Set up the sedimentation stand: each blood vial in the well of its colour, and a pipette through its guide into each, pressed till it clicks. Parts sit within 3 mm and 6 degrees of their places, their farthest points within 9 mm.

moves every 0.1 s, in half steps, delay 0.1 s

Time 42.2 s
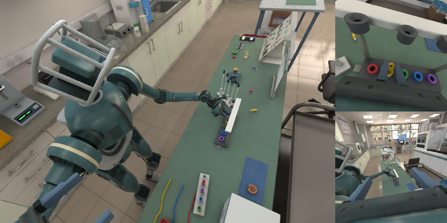C549 R453581271563511577578485439110e375636238 L574717413570561462452500412015e463695451

L500512500
hold
hold
hold
L500502500500500500512
hold
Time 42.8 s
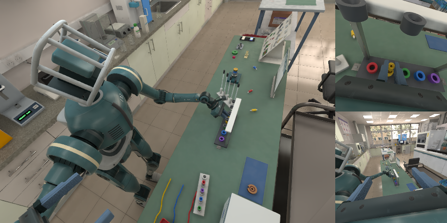C549 R453581271563511577578485439110e375636238 L574720413570560462452500412015e463695451

hold
hold
L492492504
L478480512
L458468508500504500500
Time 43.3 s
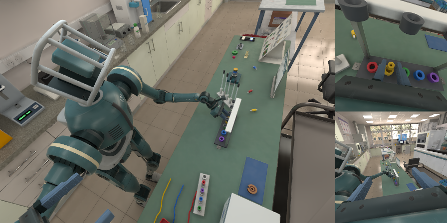C549 R453581271563511577578485439110e375636238 L574719414570560462452500412027e462695451

L438460495500508500500
L432466465500516500500
L439482429500526500500e482506502
L447496403500532500500e496510486
L449500393498532500500
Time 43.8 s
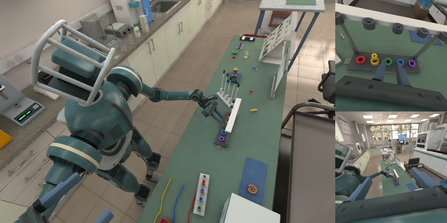C549 R453581271563511577578485439110e375636238 L557712404564560452440500420027e454696457

L449500395498532500500
L447500397500532500500
L447500397500532500500
L449498397498532500500
L449498397498532500500e518508460
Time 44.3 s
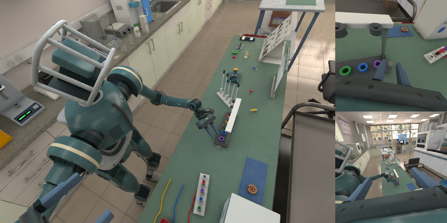C549 R453581271563511577578485439110e375636238 L545712379549560437421500439027e456698452

L447500399500532500500e518508456
L445500399500532500500e519506454
L447500399500532500500e521504452
L447500399500532500500
L445500399500532500500
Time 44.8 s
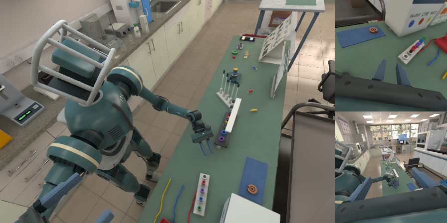C549 R453581271563511577578485439110e375636238 L531712351528560425406500465027e461700440

L451502407498528500500
L459504416498524500500
L471506436500518500500
L488508460500510500500
L496508480
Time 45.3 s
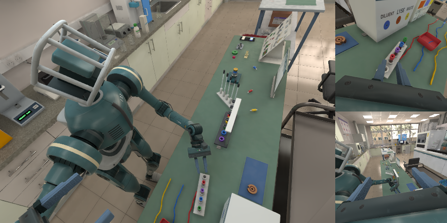C549 R453581271563511577578485439110e375636238 L518713326508560420401500490027e467699426

hold
L500502500
hold
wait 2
L502510484
L506522468e498502468
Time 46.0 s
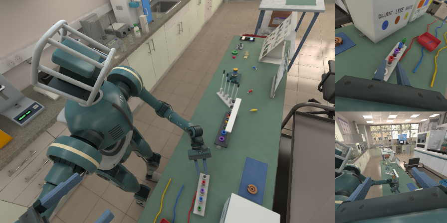C549 R453581271563511577578485439110e375636238 L518714324508560420400500490027e467699424

L506526462
L504524466
L502518474
L502512482
hold
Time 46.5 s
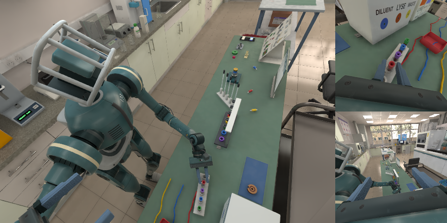C549 R453581271563511577578485439110e375636238 L519720316508560420400500490027e467699416

hold
L500500500500500500483
hold
hold
hold
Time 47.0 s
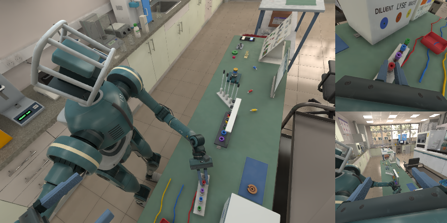C549 R453581271563511577578485439110e375636238 L519721315508560420400500490015e467699416

hold
hold
L500482500
L502460502
L504438508500498500500
L508426520500494500500
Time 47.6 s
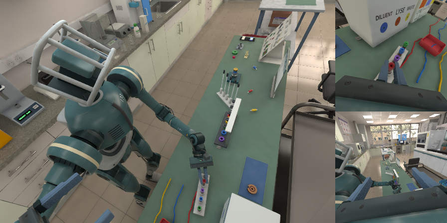C549 R453581271563511577578485439110e375636238 L520715315508560420400500490015e468698416

L523442550500486500500
L539470582500478500500e491508548
L545492597500472502500
L547500599500470502500
L547504601500472500500
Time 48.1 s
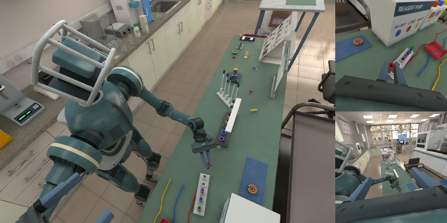C549 R453581271563511577578485439110e375637238 L528705334522560423404499472015e468698426

L545504601500472500500
L545504601500472500500e473504550
L547504601500472500500
L547506601500470500500
L547504601500470500500
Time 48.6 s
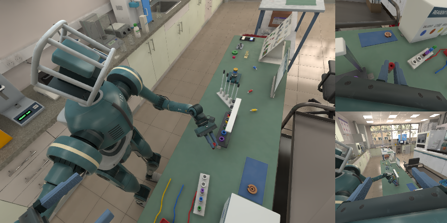C549 R453581271563511577578485439110e375636238 L540705361542560431415499448015e462699441

L545504603500470500500
L545504603502472500500
L545504603502472500500e482496528
L545504603500470500500
L545506603500470500500
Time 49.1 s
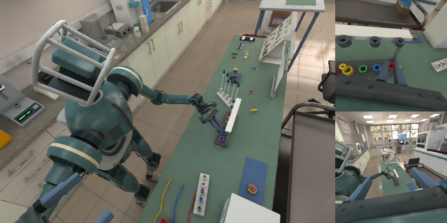C549 R453581271563511577578485439110e375636238 L553706390559560445432499427015e457697452

L545504603502472498500
L545504605502472500500
L545504603500472500500
L549508593500472500500
L553514577500476500500
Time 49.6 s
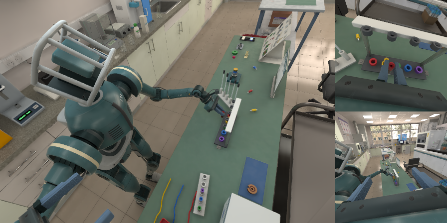C549 R453581271563511577578485439110e375636238 L565707418571560463454499411015e455695458

L557518547502482498500
L554524517502488500500
L542522498
L526514492
L512506494
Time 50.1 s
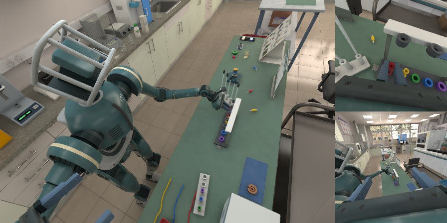C549 R453581271563511577578485439110e375636238 L578712426575560472465500406015e463693454

L504502498
hold
hold
hold
L502506498
L506514494
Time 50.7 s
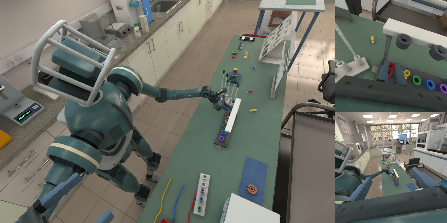C549 R453581271563511577578485439110e375636238 L579713426575560472465500406015e464693453

L504518496
L502518498
L500518500
L500516500e498506490
L500514500
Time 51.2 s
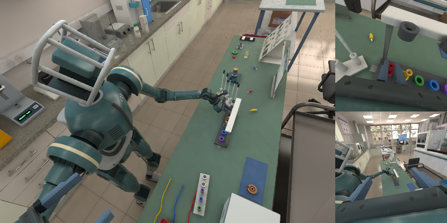C549 R453581271563511577578485439110e375636238 L580718425575560472465500406015e464693452

L500512500
hold
hold
hold
L500502500500500502512
hold
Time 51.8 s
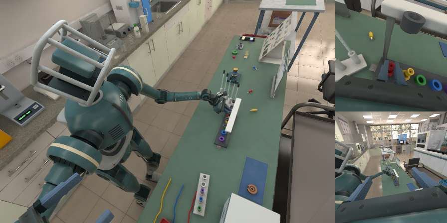C549 R453581271563511577578485439110e375636238 L580720425575560472465500406015e464694451

hold
L500498500
L492492504
L478482508
L458470506500502500500
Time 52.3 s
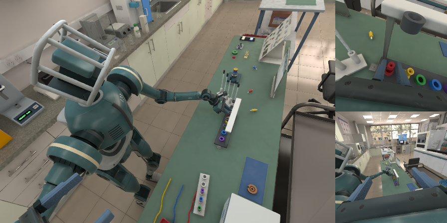C549 R453581271563511577578485439110e375636238 L580720425575560472465500406027e464694451

L438460495498506498500
L434466465498516500500
L441482427500524500500
L451494403500530500500
L453500397498532500500
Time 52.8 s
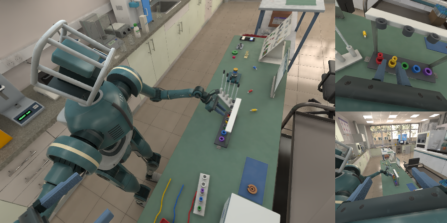C549 R453581271563511577578485439110e375636238 L565711418572560464455500411027e454696457

L453498397498532500500e500510482
L451500397500532500500
L451500397500532500500
L453500397498532500500
L451498397498532500500
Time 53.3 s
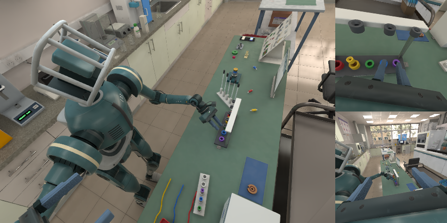C549 R453581271563511577578485439110e375636238 L553712393560560446433500426027e454698453

L451498399500530500500
L451500399500530500500e516508462
L451498399498532500500e516508458
L451500401498532500500
L451500401500532498500
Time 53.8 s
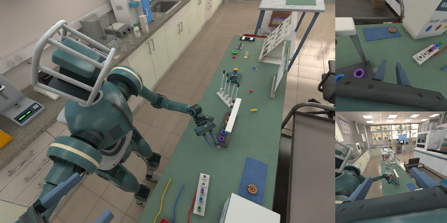C549 R453581271563511577578485439110e375636238 L538712362539559430413499451027e459700444

L449498401500532500500
L449498403500530500500
L451500403498530500500e521498442
L451500401498532500500e519496436
L455502409500528500500
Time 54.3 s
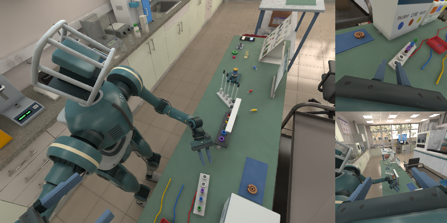C549 R453581271563511577578485439110e375636238 L525712335518559421402500478027e465699431

L461504420500522500500
L473508440500516500500
L488508462500508500500
L496508482500504500500
hold
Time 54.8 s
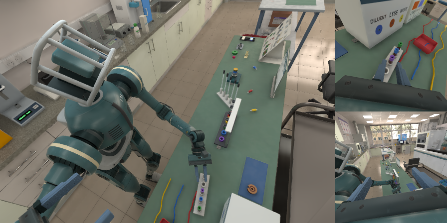C549 R453581271563511577578485439110e375636238 L516713316502559419400499497027e469697417

L500500500
hold
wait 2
L500512484
L502522468
L502526460
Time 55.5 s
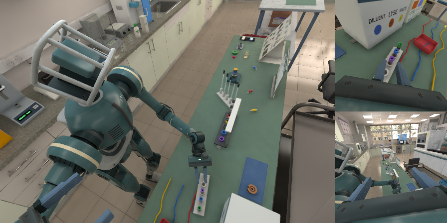C549 R453581271563511577578485439110e375636238 L516715314502559419400499497027e469697416

L500526462
L500520474
L502510484
L500504492
hold
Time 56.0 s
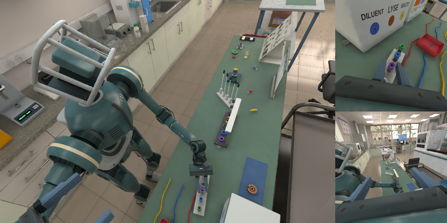C549 R453581271563511577578485439110e375636238 L517720306502559419400499497027e469696409

hold
L500500502500500498484
hold
hold
hold
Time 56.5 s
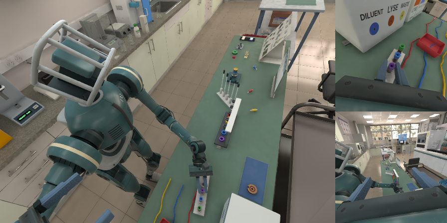C549 R453581271563511577578485439110e375636238 L516720305502559419400500497021e469696409

hold
L502500500500500500494
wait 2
L500482500
L502462500e502498498
L504440506500498500500
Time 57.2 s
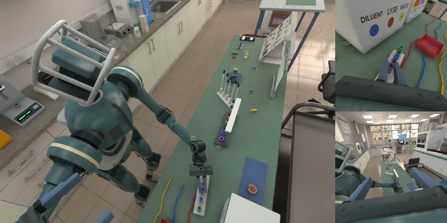C549 R453581271563511577578485439110e375636238 L516718305502559419400500497016e470696409

L506428516500494500500
L519444548500486500500
L531470580498476502500
L537492598498470502500e477522566
L537502600500470500500e469520564
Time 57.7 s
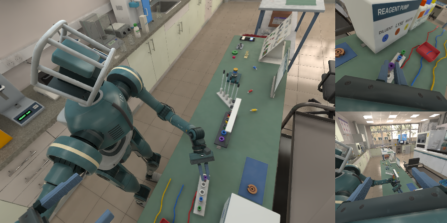C549 R453581271563511577578485439110e375636238 L522705318513558420401500484016e471696416

L539506600500470500500e469516562
L541506600500470500500
L541506602500470500500
L539506602500468500500
L539506602500468500500
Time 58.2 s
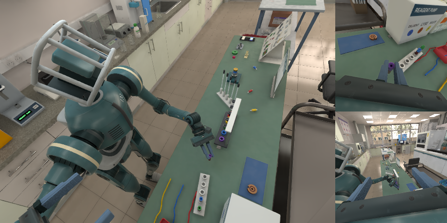C549 R453581271563511577578485439110e375636238 L531706343533558426409500459016e463700433

L539506602500470500500e466504544
L539506604500470500500
L539508602500468500500
L545512591500470500500
L551516575500474500500
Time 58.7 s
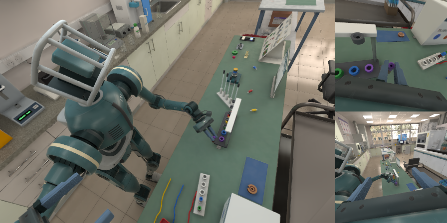C549 R453581271563511577578485439110e375636238 L543708373555558440426500432016e454701446

L553522545500482500500
L552526517500490500500
L540520500500494500500
L526514492
hold
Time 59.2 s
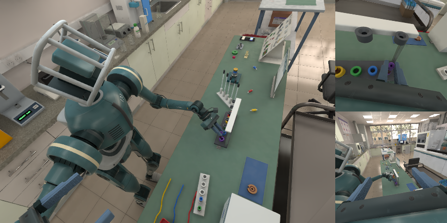C549 R453581271563511577578485439110e375636238 L555713382562558447435499424016e456700446

L502502498
hold
L500500500
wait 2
L504504498502500500500
L508510496
L506516496
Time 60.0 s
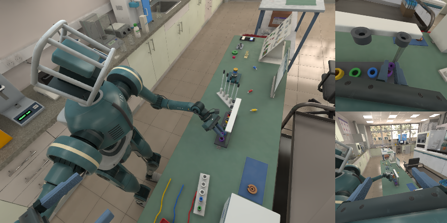C549 R453581271563511577578485439110e375636238 L557714381562558447435500424016e457700444

L502516500
L500518500
L500516500
L500514500
L500512500
